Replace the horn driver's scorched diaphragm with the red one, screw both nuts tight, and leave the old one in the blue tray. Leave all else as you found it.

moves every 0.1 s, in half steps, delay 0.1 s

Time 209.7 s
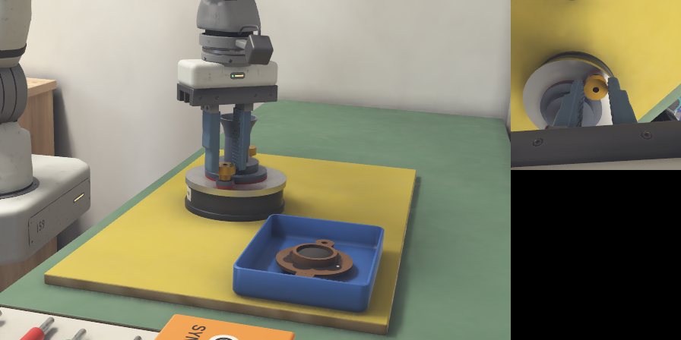C515 R491563477500600499412500453025e425465529

R500500500500598500500
R500500502502610498500
R500500502500610498500
R500500500500610498500
R500500500502608498500
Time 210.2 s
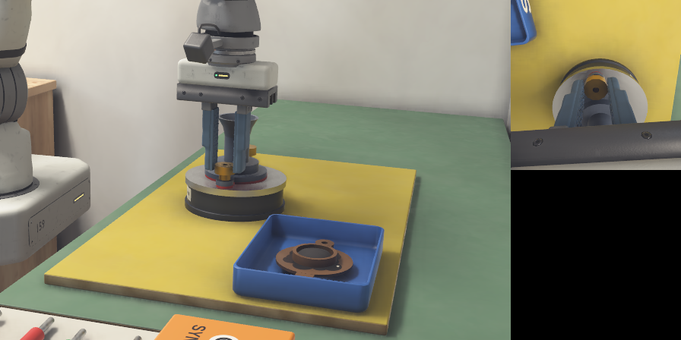C515 R491563477500600499406500535025e425465529

R500498500502586498500
R500498500500554500510
R500498500500510500505
R500498500500470500500
R500498500500430500500
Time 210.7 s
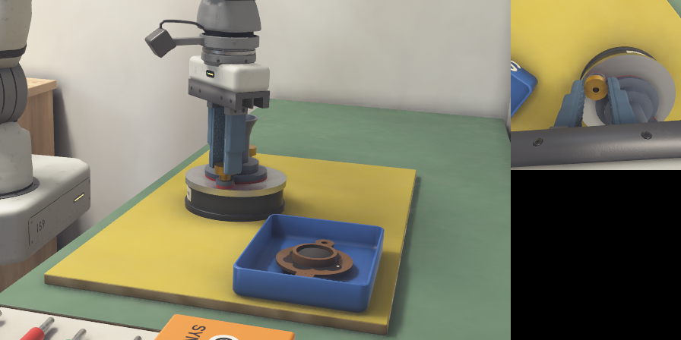C515 R491563477500600500443500582024e425465529

R500498500500402500500
R500498500500390500500
R500500500500388500500
R500500500498388500500
R500500500498394500500
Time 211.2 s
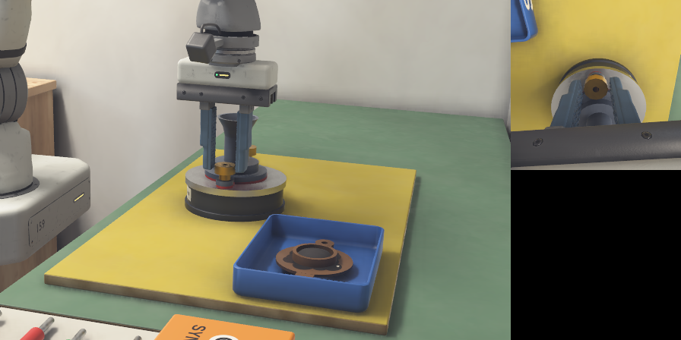C515 R491563477500600500401500512029e425465529

R500500502500416500500
R500500500500444500500
R500500500500472500500
hold
hold
